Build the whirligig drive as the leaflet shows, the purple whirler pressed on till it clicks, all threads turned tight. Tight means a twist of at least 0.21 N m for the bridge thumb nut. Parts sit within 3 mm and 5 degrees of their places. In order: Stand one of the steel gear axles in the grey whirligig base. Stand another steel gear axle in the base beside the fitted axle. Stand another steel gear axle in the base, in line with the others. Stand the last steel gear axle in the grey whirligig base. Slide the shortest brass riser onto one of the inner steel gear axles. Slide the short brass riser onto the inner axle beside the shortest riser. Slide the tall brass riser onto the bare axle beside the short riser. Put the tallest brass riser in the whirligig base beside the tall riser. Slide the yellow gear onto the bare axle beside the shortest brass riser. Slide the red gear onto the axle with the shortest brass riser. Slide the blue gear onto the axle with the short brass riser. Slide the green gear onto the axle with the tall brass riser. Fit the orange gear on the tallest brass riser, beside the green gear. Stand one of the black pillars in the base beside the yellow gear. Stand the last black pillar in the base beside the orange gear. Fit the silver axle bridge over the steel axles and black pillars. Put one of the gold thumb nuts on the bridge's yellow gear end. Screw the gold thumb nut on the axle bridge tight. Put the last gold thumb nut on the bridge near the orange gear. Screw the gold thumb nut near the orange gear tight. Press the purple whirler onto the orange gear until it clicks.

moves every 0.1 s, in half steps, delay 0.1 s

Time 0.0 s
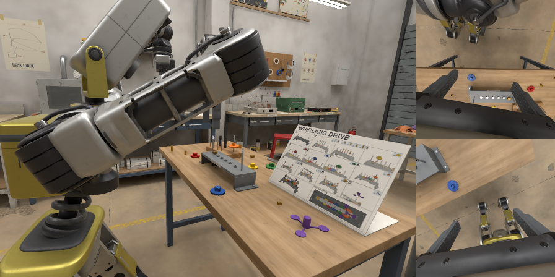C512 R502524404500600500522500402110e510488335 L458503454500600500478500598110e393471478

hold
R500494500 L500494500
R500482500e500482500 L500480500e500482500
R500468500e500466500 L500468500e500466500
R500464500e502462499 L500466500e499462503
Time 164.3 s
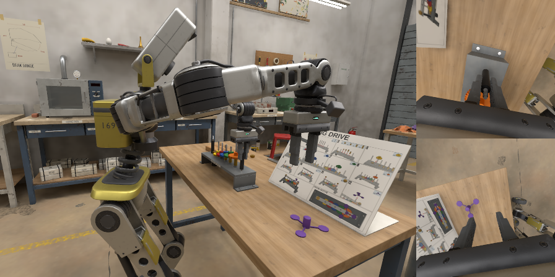C512 R560542376500600500409500460043e497500343 L540572470500600500409500459017e509494531

hold
hold
L500500500500500500511
hold
hold
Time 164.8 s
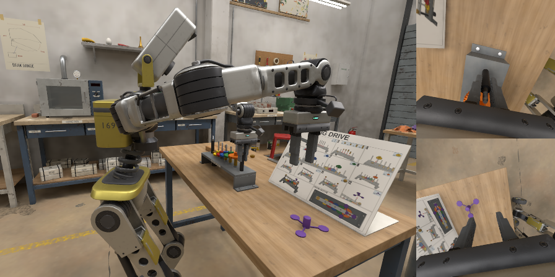C512 R560542376500600500409500460043e497500343 L540573470500600500409500459017e509495531

hold
L500492500
L500476500
L500450500
L500424500
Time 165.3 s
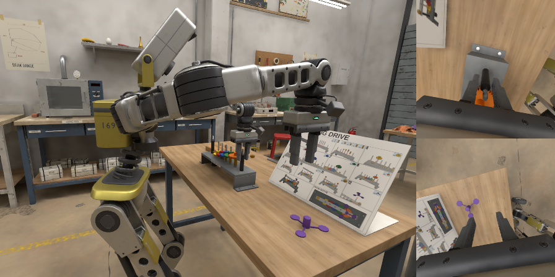C512 R560542376500600500409500460043e497500343 L540571470500600500409500459028e509494531

L498402507
L495392521
L488406549500494500504
L477438583500486500500e448472568
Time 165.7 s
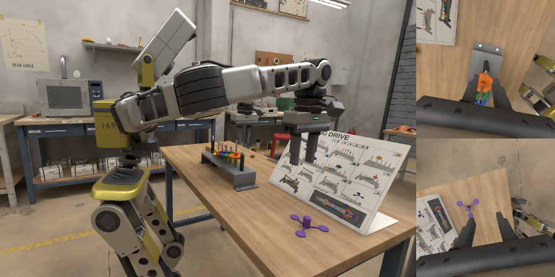C512 R560542376500600500409500460043e497500343 L539551472500600500409500459028e504486534

L468472607501482502507
L467498614501482502500
L467512616500482500503
L468516618500482500500
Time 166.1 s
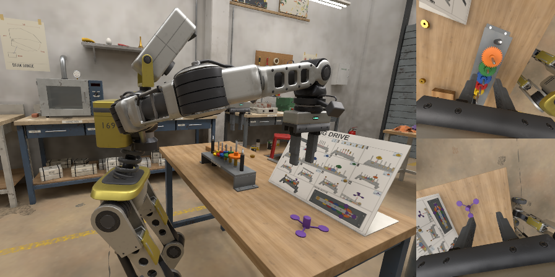C512 R560542376500600500409500459043e497500343 L534542490500600500414500450035e492484552

L466516618503484501503e421530575
L466514618503484501500
L467514616500482500503
L468514618500482500500
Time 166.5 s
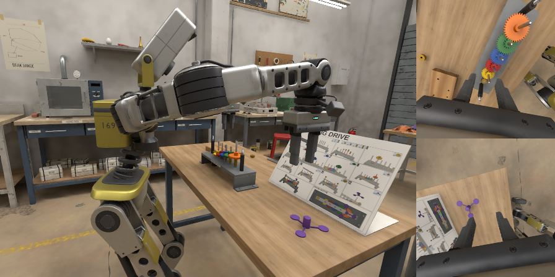C512 R560542376500600500409500459043e497500343 L526546519500600500422500438041e474492569

L467520616503482501504
L469530613503480501500
L475546596500484500500
L482566568500492500500
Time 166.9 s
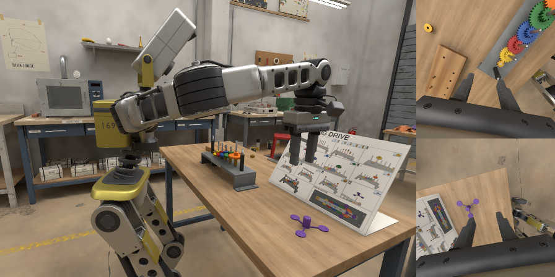C512 R560542376500600500409500460043e497500343 L519550544500600500432500427048e456505579

L489568540
L495552517
L499530504
L502512499
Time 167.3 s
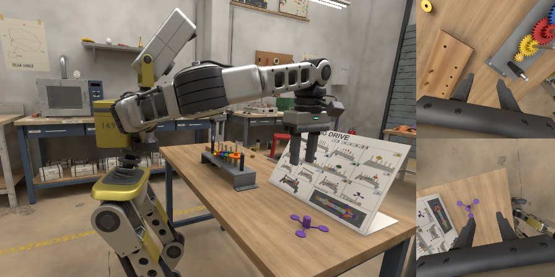C512 R560542376500600500409500460043e497500343 L516562554500600499434500425048e449513581

hold
L500500500
hold
B500500498
B500500491
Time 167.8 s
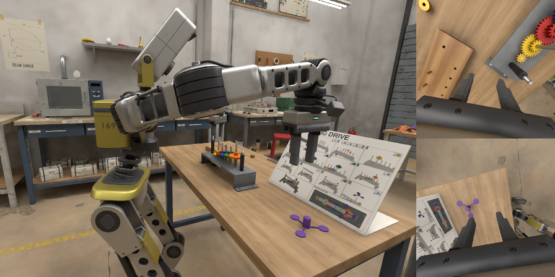C512 R560542376500600500409500460043e497500343 L516565554500600500434500425048e449513581

B500500480
R499500498 B500500469
L501500497 B500500459
R499500498 B500500450
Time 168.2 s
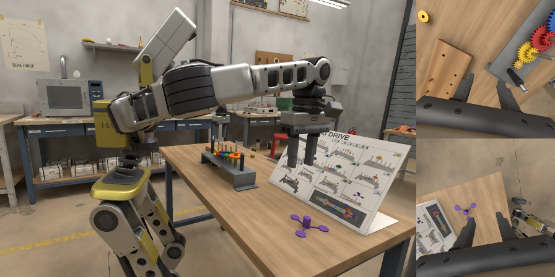C512 R556542369500600500406500465043e491500340 L522565549500600500430500428048e456513580

R499500498 L501500497 B500500442
B500500436
B500500430
B500500426
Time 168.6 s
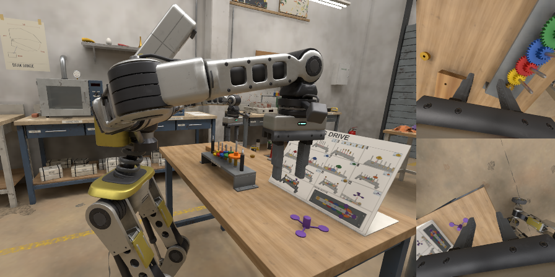C512 R540542348500600500402500481043e470500331 L538565532500600500419500441048e479513573

R499500498 B500500423
B500500422
B500500422
B500500423
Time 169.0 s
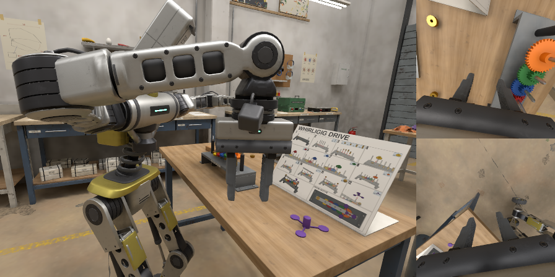C512 R513542326500600500400500505043e441500325 L554565505500600500408500462048e506513559

B500500426
B500500431
R501500502 B500500438
B500500445
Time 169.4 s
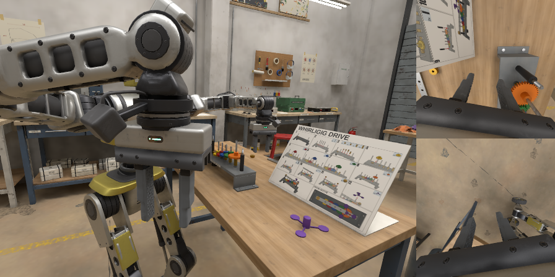C512 R482542311500600500404500527043e413500326 L563565476500600500401500484048e528513540

B500500453
B500500461
L501500502 B500500471
R503500501 B500500482
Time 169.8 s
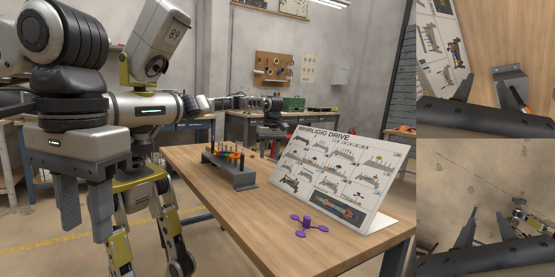C512 R461542305500600500409500541043e395500331 L565565456500600500400500499048e541513524

L501500502 B500500493
R503500501 L501500502
hold
hold
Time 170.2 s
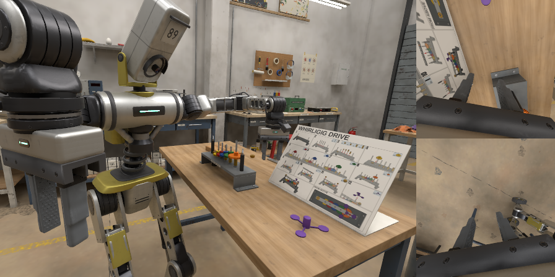C512 R457542304500600500410500544043e391500332 L565565452500600500400500502048e543513521

hold
L500482500
L500460500
L500430500
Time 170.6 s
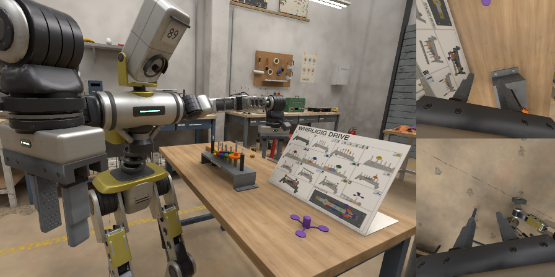C512 R457542304500600500410500544043e391500332 L565562453500600500400500502048e543513521

L503404501
L512386510
L525386523500498500500
L552412545500492500500
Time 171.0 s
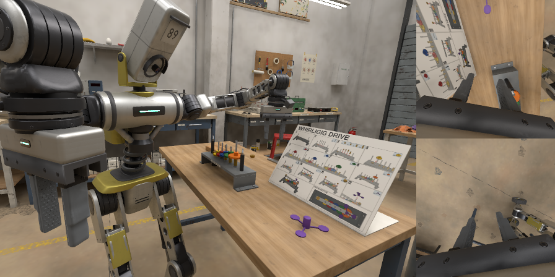C512 R457542304500600500410500544043e391500332 L567541454500600499400500502048e544509519

L579446567500484500500
L595476581503480501500
L599494586502482499500e497496503
L596504591502482499500e495492504
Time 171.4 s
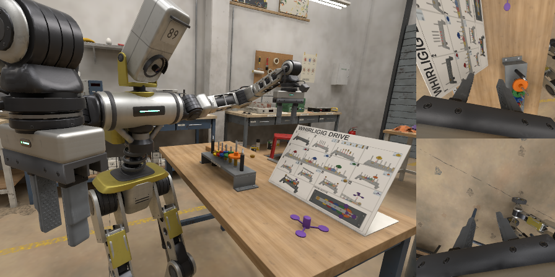C512 R457542304500600500410500544043e391500332 L582530466500600499400500492048e544507519

L594504596502480499500
L586504603502480499500
L577506608501480497500
L565506615501482497500
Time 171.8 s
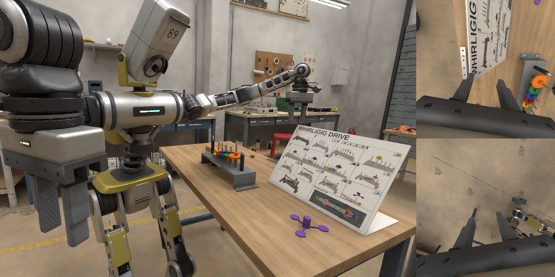C512 R457542304500600500410500544043e391500332 L603530490499600499403499476048e544505518

L552506621501484497500
L537518625504482499500
L526538618504482499500
L517574588504488499500
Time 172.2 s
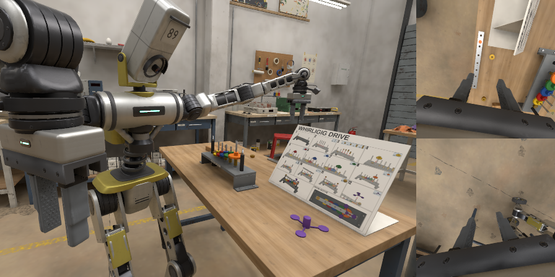C512 R457542304500600500410500544043e391500332 L613533515499600498407499463048e545502514

L509610554
L505628526
L501628508
L501620502
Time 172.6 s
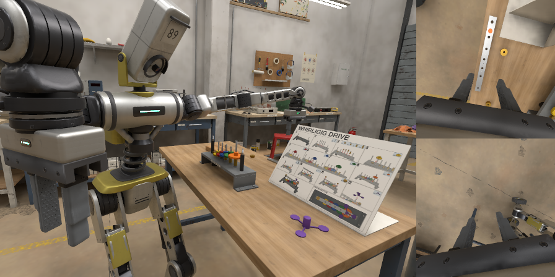C512 R457542304500600500410500544043e391500332 L615553525500600499408499460048e544510518

L500606500
L500578500
L500548500
L500522500
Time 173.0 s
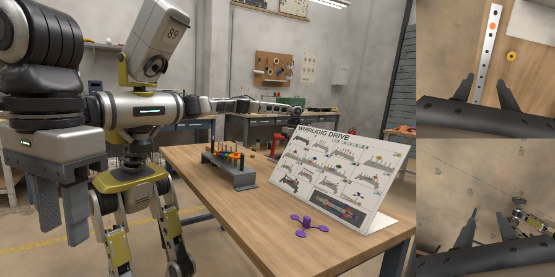C512 R457542304500600500410500544043e391500332 L615577525500600500408500460048e543516521

hold
hold
hold
L503514501
L503530503500498500500
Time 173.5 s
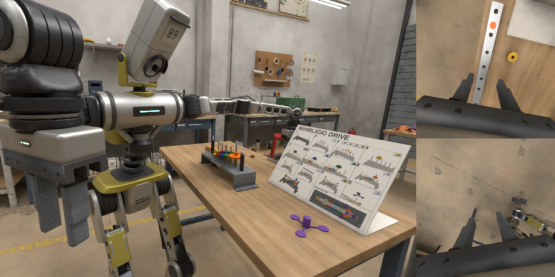C512 R457542304500600500410500544043e391500332 L615579525500600500408500460048e543516521

L505548502
L506562504500498500500
L503566503
L503560503
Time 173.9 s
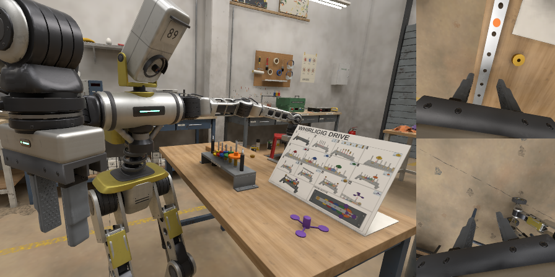C512 R457542304500600500410500544043e391500332 L616588526500600500409500459048e546518516

L503544501
L500528500
L500518500
L500514500
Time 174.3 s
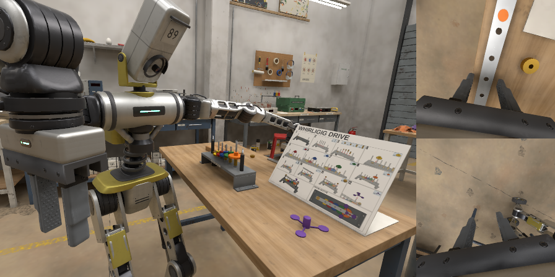C512 R457542304500600500410500544043e391500332 L616598526500600500409500459048e548524511

L500510500
hold
hold
L501500497500500500460
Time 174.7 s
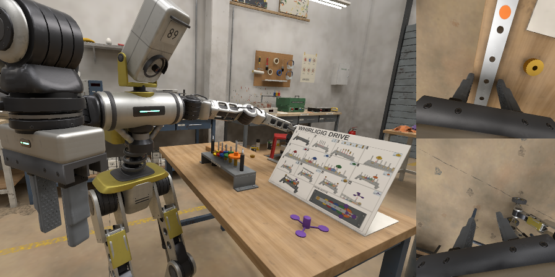C512 R457542304500600500410500544043e391500332 L616601526500600500409500459048e549526510

L500500500500500500460
L500500500500500500460
L500498500500500500490
L500498500500500500490
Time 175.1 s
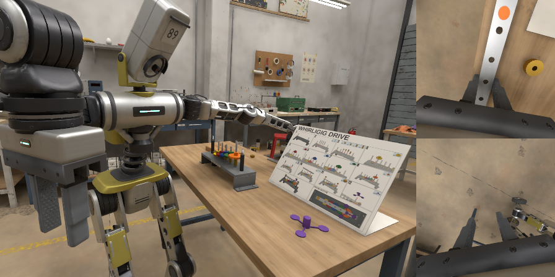C512 R457542304500600500410500544043e391500332 L616601526500600500409500459027e549526510

L500500500500498500490
hold
hold
hold
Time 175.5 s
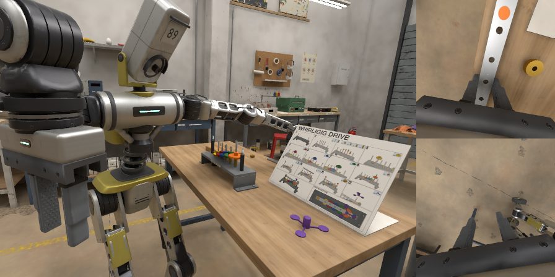C512 R457542304500600500410500544043e391500332 L616601526500600500409500458028e549526510

hold
L500482500
L500460500
L499430503
L498406501
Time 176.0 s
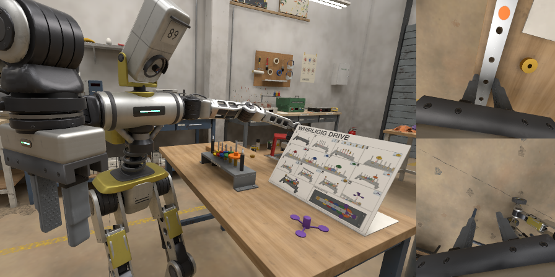C512 R457542304500600500410500544043e391500332 L616595526500600500409500458028e548523512

L500386500
L500376500
L499374498
L499374498
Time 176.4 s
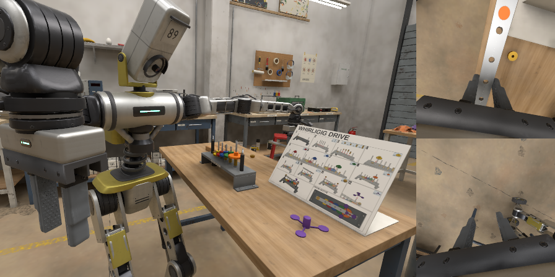C512 R457542304500600500410500544043e391500332 L616570526500600500409500458028e544515519

L501374491
L501376478500502500500
L503390448502506499500
L504410418502510499500
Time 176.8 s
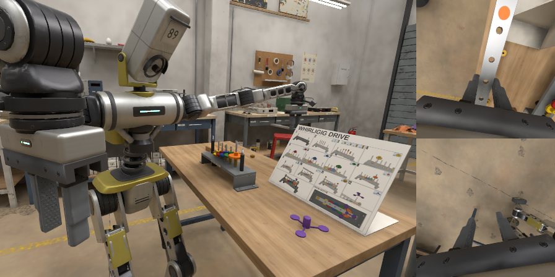C512 R457542304500600500410500544043e391500332 L616543523500600499409500458028e546507515

L507434395500512500500
L506456381498512501500
L505468377500512500500
L500470377500512500500e514474450
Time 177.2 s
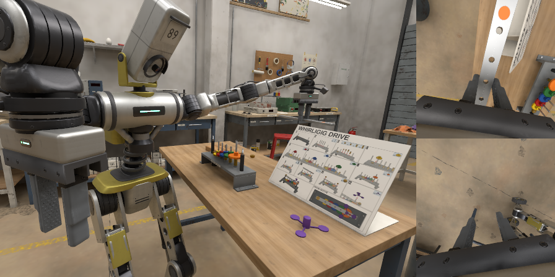C512 R457542304500600500410500544043e391500332 L617531503500600500406500465028e549500506

L491468376498514501500e508474452
L480468380500514500500e505480462
L465470385500512500500e504486475
L450472391498512501500e500490489
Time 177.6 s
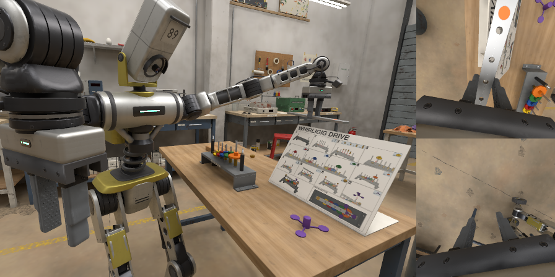C512 R457542304500600500410500544043e391500332 L614524473500600500403500476028e551495496

L434472399498514501500e497490499
L419474406498514501500e496492506
L408474416498514501500e493486509
L403476425500514500500e488474509
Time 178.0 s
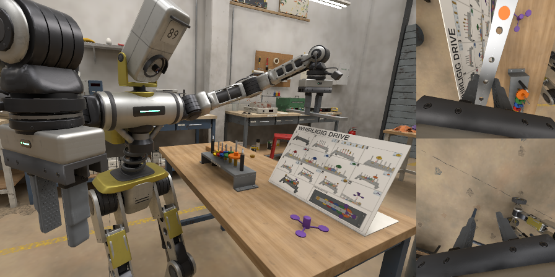C512 R457543304500600500410500544043e391500332 L599518451500600500401500486028e550493496

L398478428500512500500e487468505
L398478428499512503500e487466494
L398478428499512503500e489468483
L398480428498512501500e491470476
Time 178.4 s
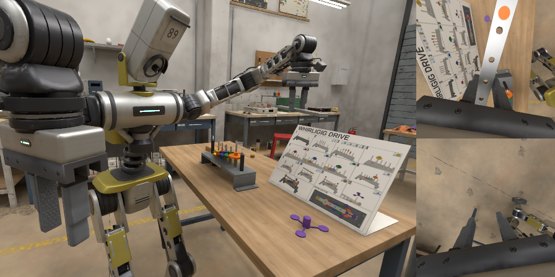C512 R457542304500600500410500544043e391500332 L579514437500600500400500494028e548487496

L397478427498512501500e492470467
L398482428498512501500e491470458
L400502430500514500500e493476456
L409528435498514501500e496486459
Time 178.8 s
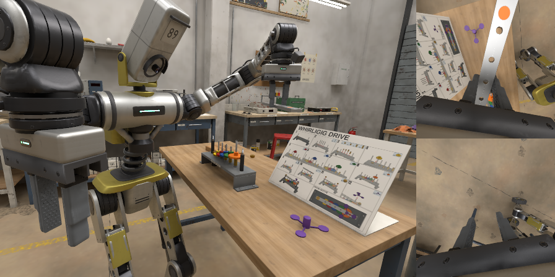C512 R457543304500600500410500544043e391500332 L554511420501600500400501504028e546480489

L437570455499508503500e506508476
L466602476e516528492
L490610489e520536501
L499600496e520540503
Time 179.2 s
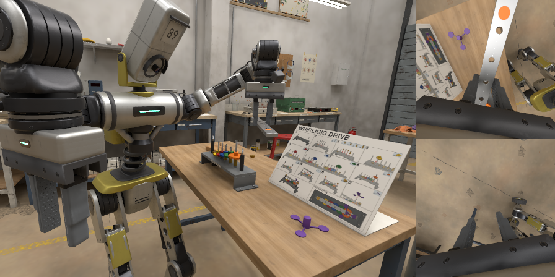C512 R457542304500600500410500544043e391500332 L542528412500600500400500509028e547481483

L500572500e516534503
L501544502
L500520500
hold
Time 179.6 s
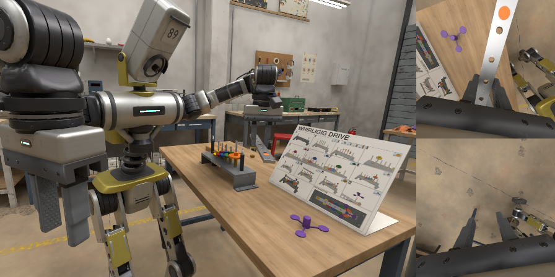C512 R457542304500600500410500544043e391500332 L542542411499600500400499509028e550488483

hold
hold
B499500497
B495500488
B490500476
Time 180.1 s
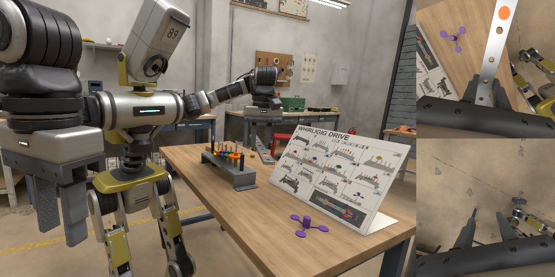C512 R456543304500600500410500545043e391500332 L542542411499600500401499510028e550489483

B485501463
R496498499 L497498499 B480501452
B476501442
R496500501 B474501435
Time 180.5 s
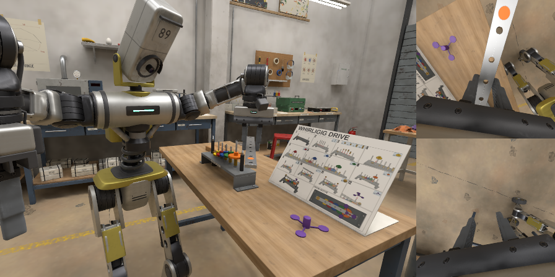C512 R433542308500600500417500555043e375500342 L531542403499600500402499522028e549489475

B472502429
L500498500 B470502426
B469502425
L498498501 B470502426
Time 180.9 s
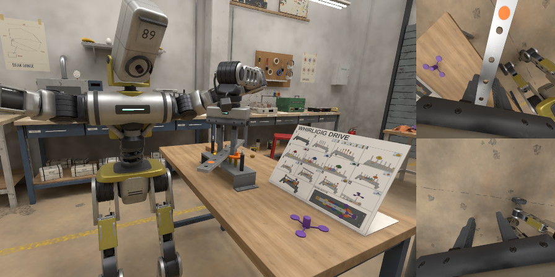C512 R394543322500600500431500572043e345500366 L511542393499600500410499543028e544488459

B471502429
B474502435
B477502443
B481501452
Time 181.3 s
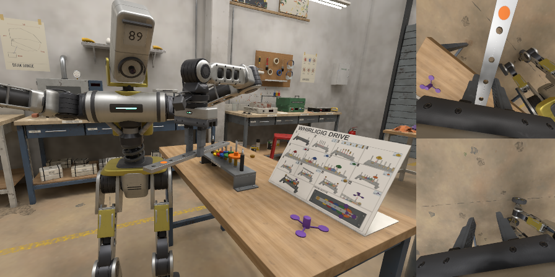C512 R360542343500600500447500585043e321500397 L489542388500600500421500561028e536488445

B485500463
R501500497 L502500499 B490500476
B496500489
R506500498 L504500501 B499500500
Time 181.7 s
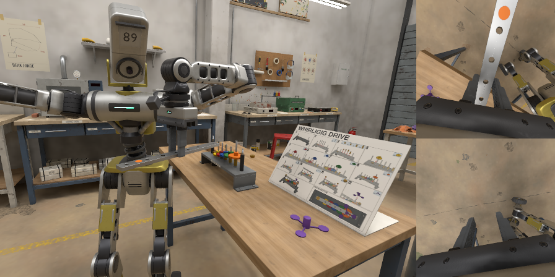C512 R346542355500600499456500590043e312500416 L479542387500600500427500569028e530488438

B500500510
B500500518
B500500526
B500500534
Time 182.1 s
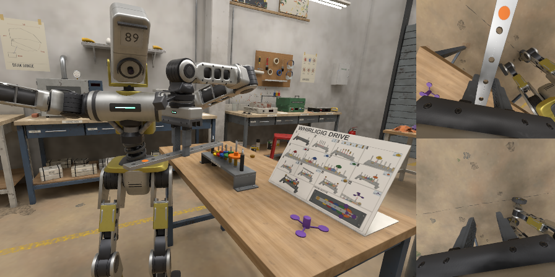C512 R352542352500600500453500588043e314500414 L483542389500600500425500566028e531489441

R502500499 L503498501 B500500542
B500500550
B500500556
B500500562
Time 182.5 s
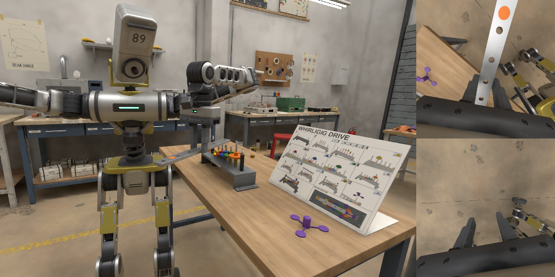C512 R371542344500600500441500581043e324500401 L496542399499600500416500555028e536489456

R500500500 B500500567
B500500571
L501500502 B500500575
R502500499 B500500578
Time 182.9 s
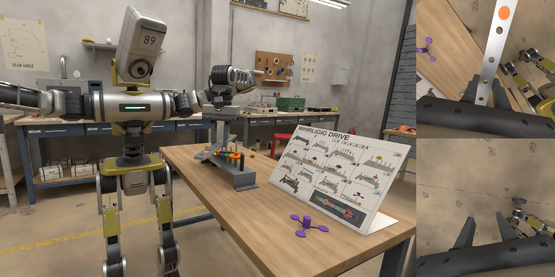C512 R401543338500600500426500567043e343500384 L512542418499600500407500536028e540489481

B500500580
L500498500 B500500581
B500500582
B500500581
